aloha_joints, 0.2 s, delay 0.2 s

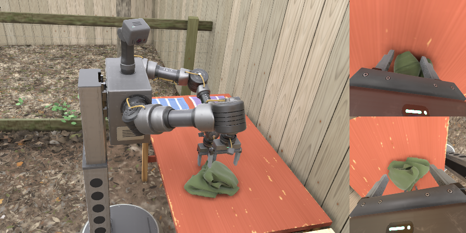R joints 124 43 -126 126 -67 12 77, 433 -309 232, 0 0 -100, -100 -1 0, 110. L joints 87 -14 -119 77 -62 3 93, 463 -62 25, 0 0 -100, 100 1 0, 70. Torso joints 768. Base. Camera -55 -1252 1085, 22 82 -52, 97 -22 7
[1.513, -0.236, -2.071, 1.344, -1.081, 0.048, 1.618, 0.64, 2.157, 0.758, -2.206, 2.203, -1.163, 0.216, 1.346, 1.00, 0.768, 0.000, 0.000, 0.000]

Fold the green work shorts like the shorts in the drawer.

[1.488, -0.242, -2.085, 1.319, -1.070, 0.037, 1.603, 0.64, 2.157, 0.758, -2.206, 2.202, -1.163, 0.217, 1.345, 1.00, 0.768, 0.000, 0.000, 0.000]
